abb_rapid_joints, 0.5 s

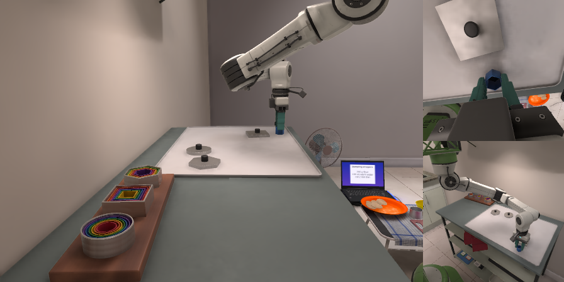R joints 13 63 88 91 -63 -92 -117, 536 -427 38, 0 0 -100, 25 -97 0, 31. Torso joints 435. Base. Camera 446 818 289, 29 -92 -25, -96 -29 -3
MoveAbsJ [13.5,62.6,87.9,90.7,-62.8,-92.1,-117.4], vmax, fine, tool0;
g_MoveTo 31.0;
Set_torso [435.1];
Set_base [0.0,0.0,0.0];

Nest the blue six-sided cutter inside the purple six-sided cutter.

MoveAbsJ [13.5,65.0,86.7,92.6,-65.3,-94.0,-118.7], vmax, fine, tool0;
g_MoveTo 24.7;
Set_torso [434.2];
Set_base [0.0,-0.1,0.0];
